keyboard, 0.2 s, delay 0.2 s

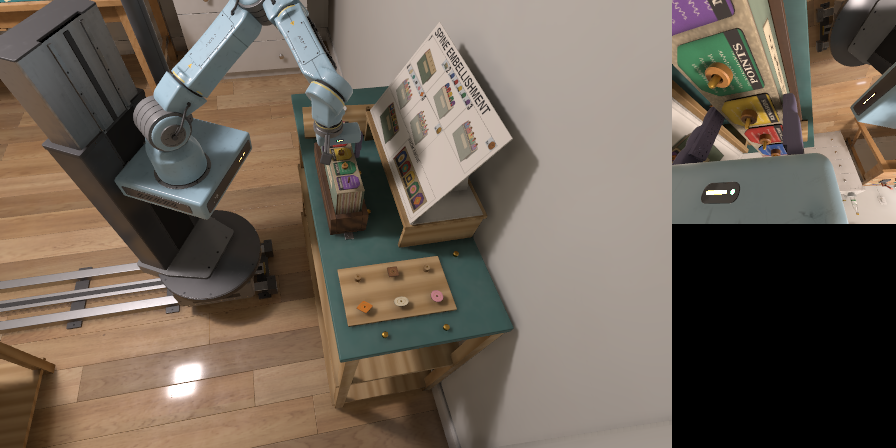R 4 707 682, 0 100 0, -98 0 -18, 72. Base. Camera 1670, 3 83 55, 100 -4 0

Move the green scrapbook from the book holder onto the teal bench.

> f10
